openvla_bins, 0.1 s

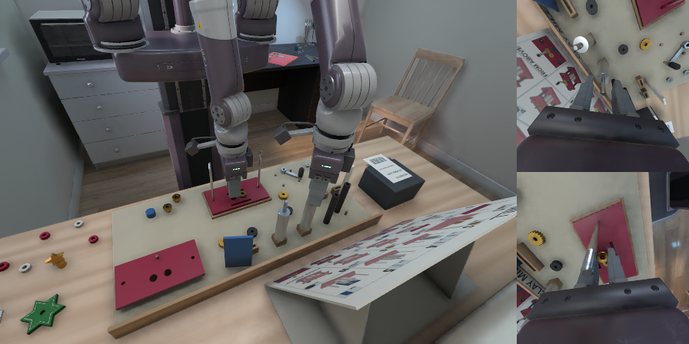R -65 44 619, -5 76 65, -27 -64 72, 20. L 120 43 500, -5 76 65, 27 -61 74, 35. Base. Camera 497, 5 -76 -65

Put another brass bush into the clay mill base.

128 130 129 128 128 128 1 128 131 131 128 128 128 95 128 128 128
